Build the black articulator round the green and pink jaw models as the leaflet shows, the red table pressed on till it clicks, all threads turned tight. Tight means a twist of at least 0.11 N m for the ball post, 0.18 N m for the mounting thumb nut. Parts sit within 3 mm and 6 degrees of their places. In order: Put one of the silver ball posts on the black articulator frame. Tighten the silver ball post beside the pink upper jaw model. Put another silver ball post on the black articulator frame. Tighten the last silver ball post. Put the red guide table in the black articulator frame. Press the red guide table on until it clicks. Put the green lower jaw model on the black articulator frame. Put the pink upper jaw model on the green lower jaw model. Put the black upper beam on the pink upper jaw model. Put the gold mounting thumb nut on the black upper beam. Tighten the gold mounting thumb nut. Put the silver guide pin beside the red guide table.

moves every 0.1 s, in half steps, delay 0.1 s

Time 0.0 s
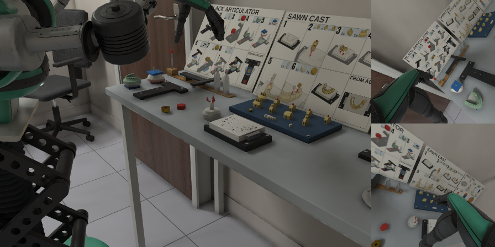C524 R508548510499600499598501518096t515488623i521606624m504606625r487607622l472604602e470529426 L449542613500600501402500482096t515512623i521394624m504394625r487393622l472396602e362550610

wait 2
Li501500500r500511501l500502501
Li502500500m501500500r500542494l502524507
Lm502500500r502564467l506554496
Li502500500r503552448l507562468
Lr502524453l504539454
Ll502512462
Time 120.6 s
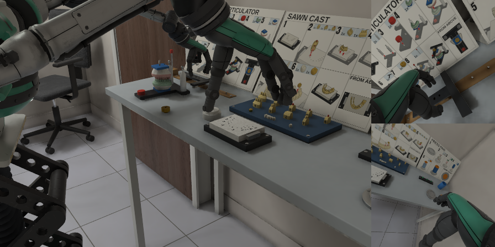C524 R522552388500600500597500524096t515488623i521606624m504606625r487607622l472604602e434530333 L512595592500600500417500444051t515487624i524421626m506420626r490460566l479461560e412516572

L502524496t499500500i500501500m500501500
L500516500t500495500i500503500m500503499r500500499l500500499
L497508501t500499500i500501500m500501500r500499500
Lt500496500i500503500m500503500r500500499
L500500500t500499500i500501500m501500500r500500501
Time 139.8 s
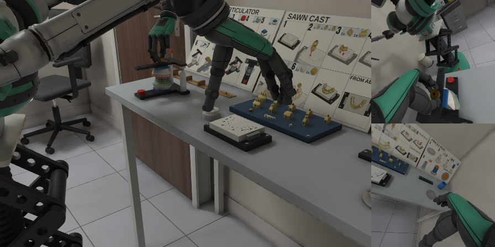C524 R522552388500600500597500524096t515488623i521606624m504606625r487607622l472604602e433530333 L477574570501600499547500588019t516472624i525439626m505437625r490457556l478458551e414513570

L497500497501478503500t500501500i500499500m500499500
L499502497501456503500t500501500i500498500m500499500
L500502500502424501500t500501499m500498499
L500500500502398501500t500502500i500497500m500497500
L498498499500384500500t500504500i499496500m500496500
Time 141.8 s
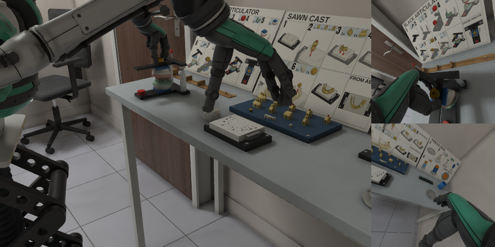C524 R522552388500600500597500524096t515488623i521606624m504606625r487607622l472604602e434530333 L477574571501600499473499404030t515475625i524431625m506431625r490460566l479461559e391503574

L497500503502378505500
L497500501502378505500
L500498500500380504500
L500498500500394504500
L498498499500414504500
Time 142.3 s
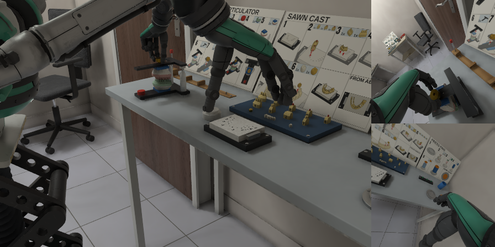C524 R522552388500600500597500524096t515488623i521606624m504606625r487607622l472604602e434530333 L477574571501600500568500427030t515476625i524431625m506431625r490460566l479461559e415499564

L498498499499446502500
L498498499500476500500
L498500499
hold
hold
Lt500498499i500503500m500504500
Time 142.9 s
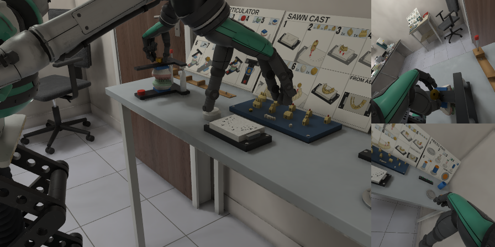C524 R522552388500600500597500524096t515488623i521606624m504606625r487607622l472604602e434530333 L477574570500600500584500446030t515476625i524431625m506431625r490460566l479461559e418501562

L500498500499502502500i500504500m500505500
Lt500499500i500504500m500505500
L500498500500504500500t499500500i500504500m500505500
Li500504500m500505500
L498500499500504500500i500505500m500505500
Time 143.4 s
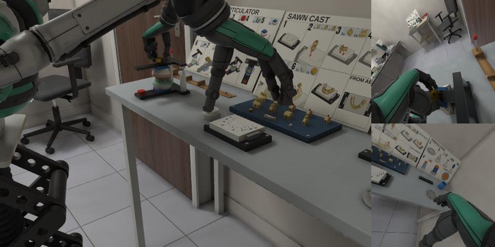C524 R522552388500600500597500524096t515488623i521606624m504606625r487607622l472604602e434530333 L477574570500600500583500444024t515476624i524437625m506437626r490460566l479461559e418501562

L500500500500506500500i500505500m500500499
L500500500500512500500t500499500i500501500m500501499
L500500500500530500500t501492499i500501499m500503499
L500500500498552499500t501487497i499504498m500507498r500500497l501500497e472496517
L500500500499580497500t501489497m500506498
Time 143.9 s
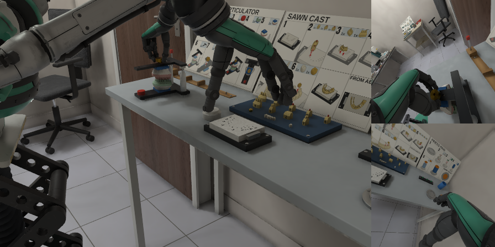C524 R522552388500600500597500524096t515488623i521606624m504606625r487607622l472604602e434530333 L477574571499600500573501432021t515475624i524438625m507439625r490460566l479461559e417500562

L500500500499602497500t500490498i499506498
L501500498499616497500t500489498i499507498m499506498r500500497l501500497
L502500496499618497500t500487497
L502500496499618497500i499507498m499506498r500500497
L502500496499618497500i499508498r500500497l500500498
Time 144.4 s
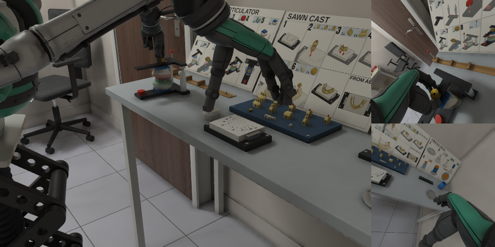C524 R522552388500600500597500524096t515488623i521606624m504606625r487607622l472604602e434530333 L477574571500600500480500402019t516473624i524438625m506440625r491460560l480461555e394502573

L502498494499618497500m500507497l500500498
L502498494499616497500r499499497l500499498
L502498494500614496500
L502498494500610496500
L502498496499604497500r500499499l500499499
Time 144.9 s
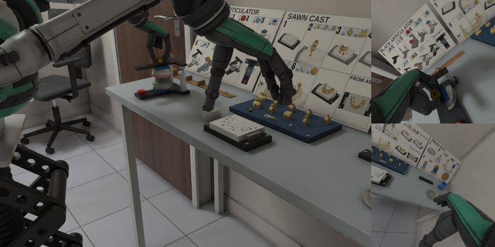C524 R522552388500600500597500524096t515488623i521606624m504606625r487607622l472604602e434530333 L477574571499600501407500464019t514473624i524438625m506440625r490459557l479460552e371525581

L500498496498600499500
L499498497498600499500
L498500499499598497500r500498499l500499499
L497498501499598497500e544442498
L496498500500600500500
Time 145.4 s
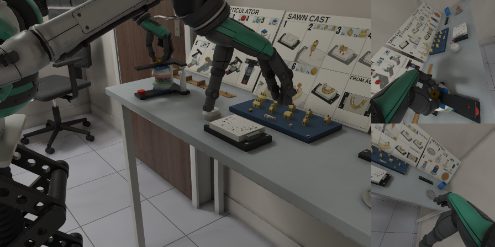C524 R522552388500600500597500524096t515488623i521606624m504606625r487607622l472604602e434530333 L477574571499600501412499548019t515474624i524439625m506440625r490457556l478459551e374521581

L498498499498606499500
L498498499499610497500
L500498500497614497500m500505498
L498498499499618497500
L498498499500618500500
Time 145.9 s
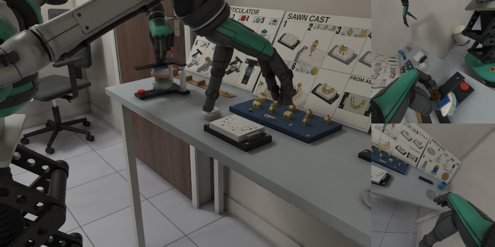C524 R522552388500600500597500524096t515488623i521606624m504606625r487607622l472604602e434530333 L477574570501600500490500600019t515474624i524439625m506440625r490457556l478458551e399512576

L498498499500604500500
L500500500500584500500
L497498501502552501500
L497498501502522501500
hold
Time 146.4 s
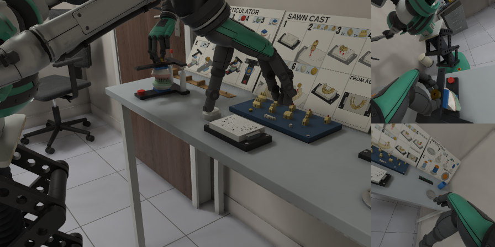C524 R522552388500600500597500524096t515488623i521606624m504606625r487607622l472604602e434530333 L477574570500600500549500587019t516474624i524439625m506440625r490457556l478458551e414512570

hold
L499498502
Lt499489497m500504498
L498498504502496501500t500495499i499503499m500502499
L498498504500492500500t500501500i500499500m500499500
L498498504500478500500i500499500
L499498502500460500500t501502500i500498500m500499500
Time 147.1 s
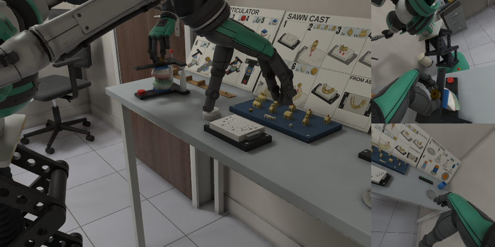C524 R522552388500600500597500524096t515488623i521606624m504606625r487607622l472604602e434530333 L477574570500600500546500589022t515475624i524437626m506438625r490457556l478458551e413513570

L500498500500430500500t501502500i500498500m500498500
L500500500500402500500t501504500i500496500m500497500
L500500500500386500500t500503500i500497500m500497499
L501498498500382500500t500501500m500498499
L501498498500384500500t500498500i500497500m500496500r500501502l500501502
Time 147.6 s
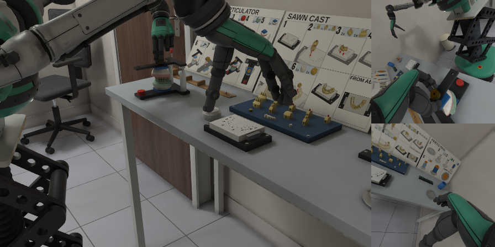C524 R522552388500600500597500524096t515488623i521606624m504606625r487607622l472604602e434530333 L477574571500600501473499596030t516479624i524433626m506435625r490457556l478458551e391514578

L502498496500388500500i500498500r500501504l500501503
L502498496498394499500t499497500r500503505l501502506
L502498494499400497500r500501506l500500504
L502500494500404500500l500500502
L503498497502404501500r500500504l500500502
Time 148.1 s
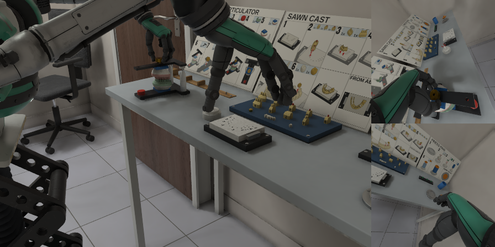C524 R522552388500600500597500524096t515488623i521606624m504606625r487607622l472604602e434530333 L477574571499600500406500535030t515476624i524431626m506431625r490460562l478460556e371527581

L503498499502402501500
L502498501502398501500
L499500502502396501500l500500501
L498500504501392503500e555402492
L497502503501386503500l500500501
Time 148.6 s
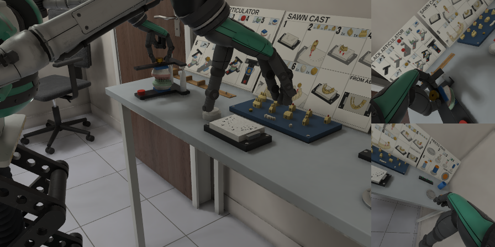C524 R522552388500600500597500524096t515488623i521606624m504606625r487607622l472604602e434530333 L477574571500600499413500450029t515475624i524431626m506431625r490460565l478460558e374519580

L499502502503382503500r500500501
L498500504503380503500
L499500502503380503500l501501501
L497500501500380504500
L498500499500380504500
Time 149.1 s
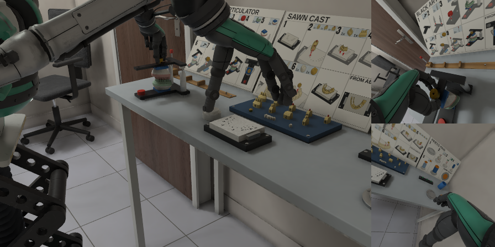C524 R522552388500600500597500524096t515488623i521606624m504606625r487607622l472604602e434530333 L477574571501600500487500401029t515475624i524431626m506431625r490460566l478460559e396500572

L498498499500378504500
L498498499501388503500e576516468
L501498498499406502500
L498500499499436502500
L498498499499468502500
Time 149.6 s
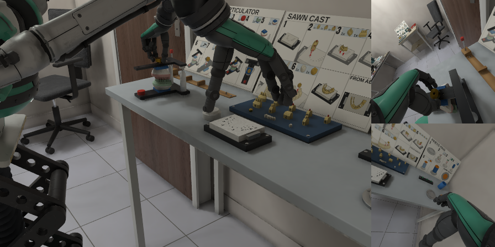C524 R522552388500600500597500524096t515488623i521606624m504606625r487607622l472604602e434530333 L477574571501600500579500439029t515475624i524431626m506431625r490460566l479461560e417501563

L498500499
hold
hold
Lt500498500i500504500m500502500
L499500502t500495500i500506500m500505500
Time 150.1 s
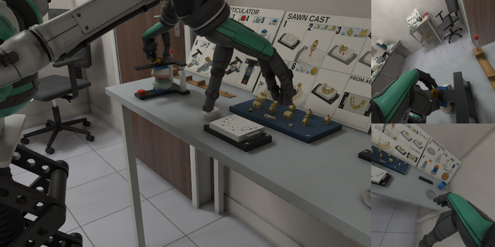C524 R522552388500600500597500524096t515488623i521606624m504606625r487607622l472604602e434530333 L477574570500600500584500445029t515475624i524432626m506431625r490460566l479461560e418501562

L499498502500502500500i500506500m500505500
Lt500495500i500507500m500505500
L500500500500504500500t500501500i499501500m500505500
L500500500500506500500t500498499i499504499m500501499
L500500500500508500500t501492498i499506498m500503498r500500499l500500499
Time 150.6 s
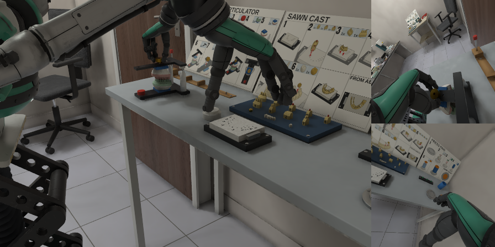C524 R522552388500600500597500524096t515488623i521606624m504606625r487607622l472604602e434530333 L477574571500600500582500443022t515474625i524436626m506437626r490460566l479461560e418501562

L500500500500512500500t501486497i499508498m500504498r500500497l500500497
L500500500500528500500t501488497i499507498l501500497
L500498500500550500500r500500497
L500500500499580497500t501489497r500500497l501499497
L500500500499602497500
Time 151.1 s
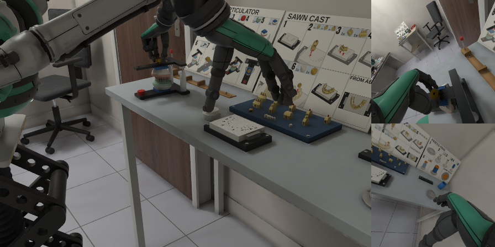C524 R522552388500600500597500524096t515488623i521606624m504606625r487607622l472604602e434530333 L477574571500600500557500418020t515472624i524437626m506437625r491460562l480461556e413499565

L501500498499614497500t501487497i499508498m500505498r500500497
L501500498498618499500t501485496i498509497r499500497l500500498
L501500498499618497500m500506498l500500498
L502500496499618497500r500499497l500500498
L502498496499618497500r500499498l500499498e387588545
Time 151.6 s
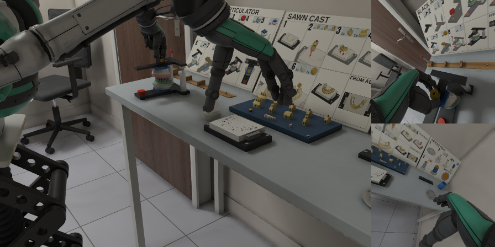C524 R522552388500600500597500524096t515488623i521606624m504606625r487607622l472604602e434530333 L477574571500600500460499408020t515471624i524437626m506437625r490460558l479460553e388504575

L502498496501616498500
L502498496502612496500
L503498497500610496500r500499499l500499499
L503498497499606497500
L501498498501604498500
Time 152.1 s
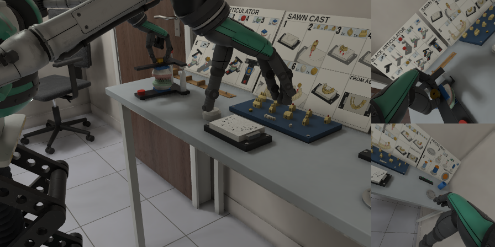C524 R521552388500600500597500524096t515488623i521606624m504606625r487607622l472604602e434530333 L477575571499600500402499481020t515472624i524437626m506437625r490459556l478459551e370529581

L498498499501602498500r499498499
L498498499501600498500
L497498501501600498500e550438499
L497498501500602500500
L497498501498606499500
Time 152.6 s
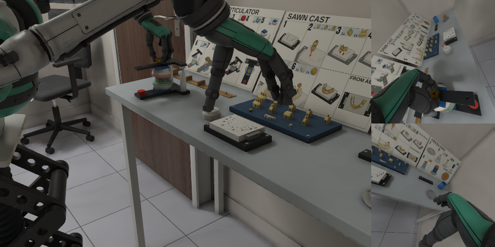C524 R522552388500600500597500524096t515488623i521606624m504606625r487607622l472604602e434530333 L477575571499600501423499564020t515472624i524437626m506437625r490457556l478458550e378518580

L500498500498610499500
L499498497498616499500
L499498497498618499500
L498498499498616499500
L498498499500602500500
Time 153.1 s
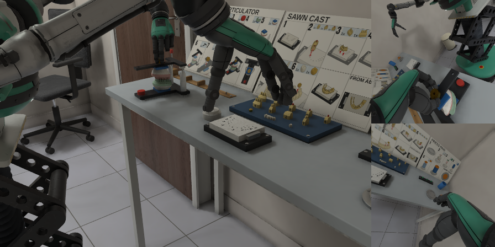C524 R522552388500600500597500524096t515488623i521606624m504606625r487607622l472604602e434530333 L477575570501600500511500599020t515472624i524437626m506437625r490457556l478458550e405512574

L496498500500582500500
L496498500501550503500
hold
hold
hold
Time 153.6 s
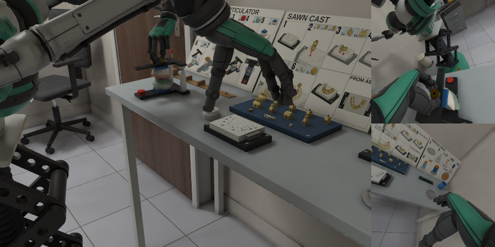C524 R522552388500600500597500524096t515488623i521606624m504606625r487607622l472604602e434530333 L477575570500600500548500588020t515472624i524437626m506437625r490457556l478458550e414513570

L498498499500500500500t499485496
Lt499486496i499508498m499505498
L498498499500498500500t500493498i500504499m500502499
L499496497500494500500t501500500i500499500m501500500
L499496497500482500500t501501500m501499500
L499498497500466500500t501501500i499498500m500498500
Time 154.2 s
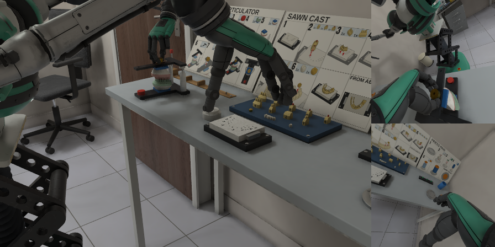C524 R522552388500600500597500524096t515488623i521606624m504606625r487607622l472604602e434530333 L477574570500600500543500590023t515474625i524436626m507436626r490457556l478458550e413512570

L500498500500438500500t500502500i500498500m500498500
L500500500500408500500t500503500i500496500m500496500
L498498499500388500500t501503500
L498498499500380500500
L500498500500382500500t500499500i500498500m500498500r500501502l500501501
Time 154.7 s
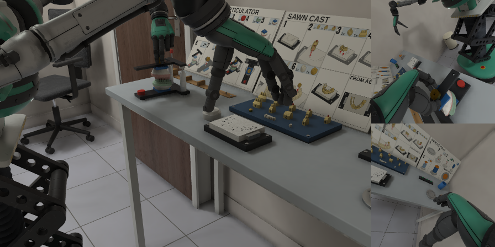C524 R522552388500600500597500524096t515488623i521606624m504606625r487607622l472604602e434530333 L477574570499600501467499594030t515477625i524432626m507432625r490457556l478458550e392514578

L503500499500386500500i500499500r500502506l500502505
L503500497500392500500r500502504l500502504
L502498494498400499500r500501507l501501506
L502498494499404497500r500501505
L503500497501404498500r500501505l501500504
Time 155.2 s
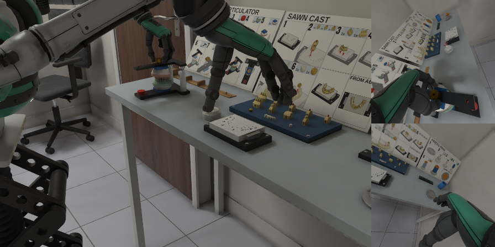C524 R522552388500600500597500524096t515488623i521606624m504606625r487607622l472604602e434530333 L477575570499600500405499530030t515476625i524431626m507431625r490459564l479461557e371526581

L504498500502402501500r500500502
L502498501502400501500r500500501
L499498502502396501500
L498500504501394503500
L498502506501388503500e578384482
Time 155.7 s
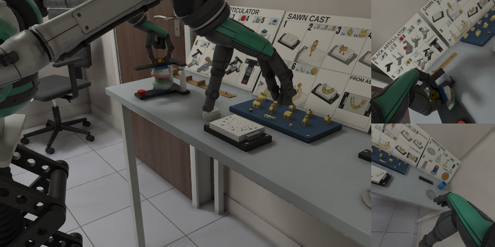C524 R522552388500600500597500524096t515488623i521606624m504606625r487607622l472604602e434530333 L477574571500600499416500445030t515476625i524431626m507431626r490460566l479461559e374520580

L498502504503382503500
L499502502503380503500
L499498502501380503500i500501500
L499500502501380503500
L497500501500378504500
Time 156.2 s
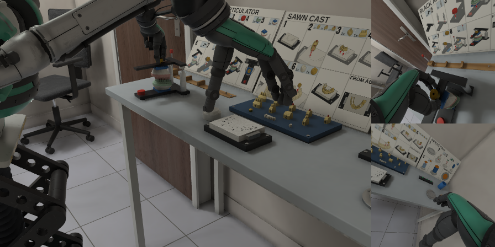C524 R522552388500600500597500524096t515488623i521606624m504606625r487607622l472604602e434530333 L477574571501600500504500400030t515476625i524431626m507431626r490460566l479461559e400499570

L498500499500378504500
L498498499498386504500
L500498500499404502500e558522478
L500498500499428502500
L498500499499462502500
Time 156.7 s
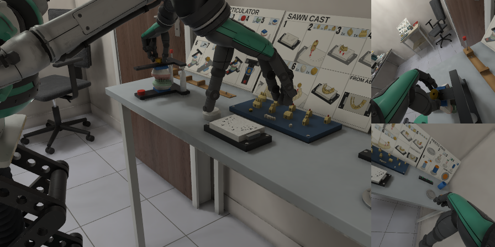C524 R522552388500600500597500524096t515488623i521606624m504606625r487607622l472604602e434530333 L477574571500600500580500441030t515476625i524431626m507431626r490460566l479461559e417501563

L498500499
L498500499500498500500
L500500500
Lt500498500i500503500m499502500
Lt500494500i500507500m499506500
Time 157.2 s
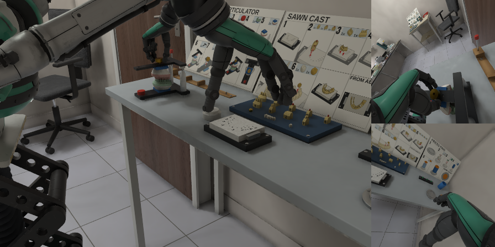C524 R522552388500600500597500524096t515488623i521606624m504606625r487607622l472604602e434530333 L477574571500600500584500446029t515475625i524432626m507431625r490460566l479461559e418501562

hold
L500500500500502500500t500494500i500507500m500506500
Lt500497499i499503499m500502499
L500500500500504500500t501491497i499505498m500504498r500500499l500500499
L500500500500504500500t501486496i499507497m500506497r500500497l500500497
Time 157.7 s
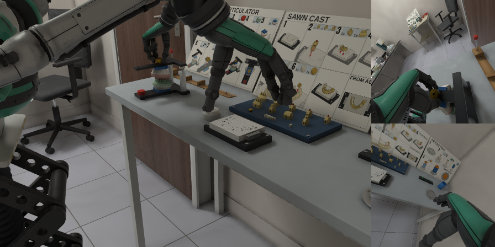C524 R522552388500600500597500524096t515488623i521606624m504606625r487607622l472604602e434530333 L477574571500600500583500444021t515472625i524437626m506435626r490460566l479461559e418501562

L500498500500506500500t501484495i499508497m500507497
L498498499500508500500m500507497r500500497l501499497
L498498499500524500500t501485496r500500497l501499498
L500498500500544500500l501499498
L500498500499572497500r500500497l500500498
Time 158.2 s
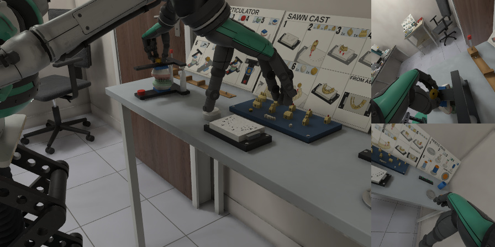C524 R522552388500600500597500524096t515488623i521606624m504606625r487607622l472604602e434530333 L477574571500600500572500431019t516471624i524438625m506436625r490460561l479460555e416500563

L500498500499596497500
L498498499499612497500r500499497l500500498
L499498497501618498500
L501498498501618498500
L502498496499618497500r500499498l500499499
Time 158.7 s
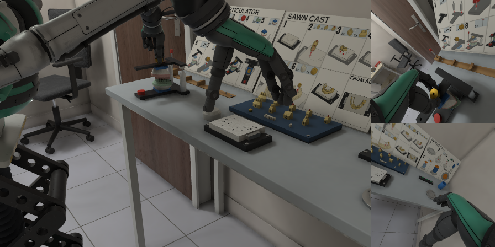C524 R522552388500600500597500524096t515488623i521606624m504606625r487607622l472604602e434530333 L477574571500600500486500401019t516471624i524438625m506436625r490459558l479460552e396500572

L502498496499618497500
L502498496499618497500
L502498496499614497500
L502496496500612496500t499486496r500498499
L502496496502608496500
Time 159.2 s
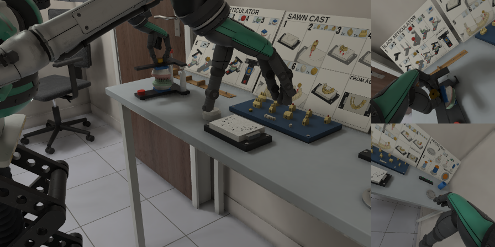C524 R522552388500600500597500524096t515488623i521606624m504606625r487607622l472604602e434530333 L477575571499600499409499458018t516471624i524439625m506436625r490458556l478459551e372524581

L501498498502606496500
L500498500501602498500
L500498500500600500500e523456503
L499498502500598500500
L499498502498602499500
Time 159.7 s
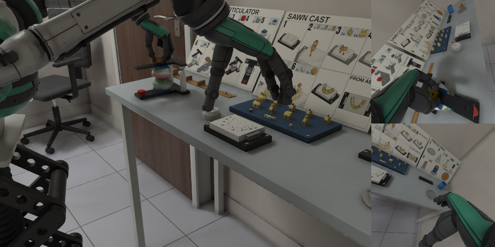C524 R521552388500600500597500524096t515488623i521606624m504606625r487607622l472604602e434530333 L477575570499600501410499545018t515471624i524440625m506436625r490457556l478459551e373523581

L499498502499604497500
L500498500499610497500
L501498498500614500500
L501498498500618500500
L501500498500620500500
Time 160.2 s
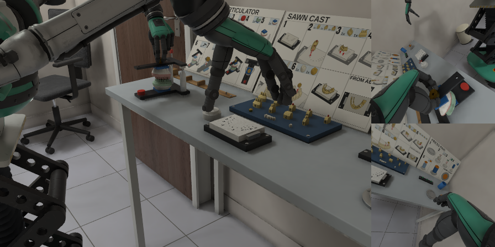C524 R522552388500600500597500524096t515488623i521606624m504606625r487607622l472604602e434530333 L477574571501600501485499599018t516471624i524439625m506436625r490457556l478459551e397512577

L499500497499608502500
L500498496499590502500
L500498496501560503500
L500498496501530503500
Lt498485496i499505499l500500499
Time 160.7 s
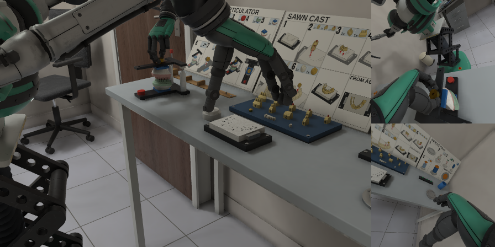C524 R522552388500600500597500524096t515488623i521606624m504606625r487607622l472604602e434530333 L477575570501600500548500588018t516471624i524439625m506436625r490457556l478459551e413512570

hold
hold
hold
hold
hold
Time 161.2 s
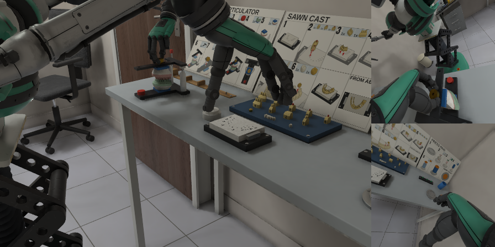C524 R522552388500600500597500524096t515488623i521606624m504606625r487607622l472604602e434530333 L477575570500600500548500587018t515471625i524439625m506436625r490456556l478459551e414513570

hold
L499498497500496500500t499493498i499503499m500504499
L500498496500490500500t501500500i500499500m500501500
L502498496500476500500t500501500m500499500
L501498498500458500500t500501500i500498500m500498500
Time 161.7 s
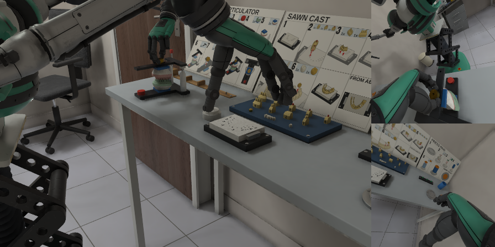C524 R522552388500600500597500524096t515488623i521606624m504606625r487607622l472604602e434530333 L477575570500600500544500590021t516473625i524439625m506436625r490456556l478459551e413513570

L500498500500426500500t499501500i500498500m500497500
L500498500500398500500t500502500i500497500m500497500
L500498500500382500500t500503500i500496500m500497500
L498498499500380500500m500499500
L501500498500384500500i500496500r500501502l500501501
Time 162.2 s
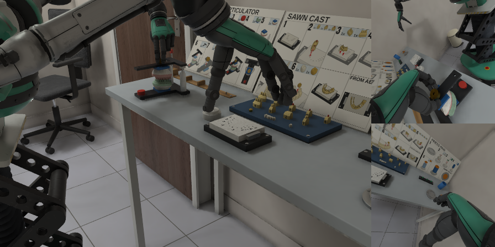C524 R522552388500600500597500524096t515488623i521606624m504606625r487607622l472604602e434530333 L477574570499600501459499591029t515476625i524433625m506431625r490456556l478459551e390514579

L501500498500390500500t500500499r500504504l501502505e398536512
L503500497500396500500t500499500r500501505l501501504
L503498497500402500500t500499500r500503505l501502504
L503500497500404500500t500499500r500500506l500501504
L501500498500402500500
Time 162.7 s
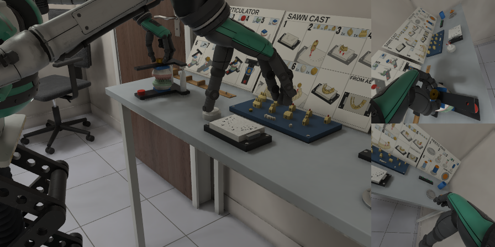C524 R522552388500600500597500524096t515488623i521606624m504606625r487607622l472604602e434530333 L477575570499600500403499524030t515476625i524431625m506432625r490460562l479461556e371525581

L500500500501400498500l500499503
L501498503502398501500r500500502l501500502
L500500504503396503500e536418497
L498502504503392503500
L497504501501384503500
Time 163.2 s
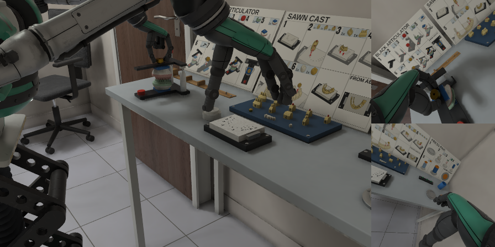C524 R522552388500600500597500524096t515488623i521606624m504606625r487607622l472604602e434530333 L477575570500600499421499439029t515475624i524431625m506432625r490460566l479461560e375517580

L498500504501380503500
L498500504501380503500e617422457
L498500504503380503500
L497500503502378505500
L499498502500378504500
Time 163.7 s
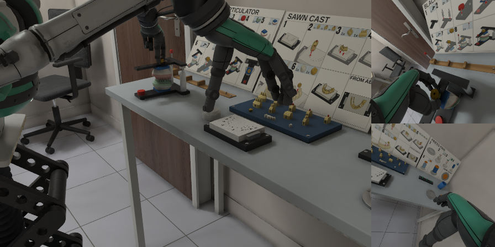C524 R522552388500600500597500524096t515488623i521606624m504606625r487607622l472604602e434530333 L477575571501600500502500400029t515476624i524431625m506432625r490460566l479461560e397500572

L499498502501380503500
L499500502501392503500
L498500499499410502500
L498500499499440502500
Lt500499500
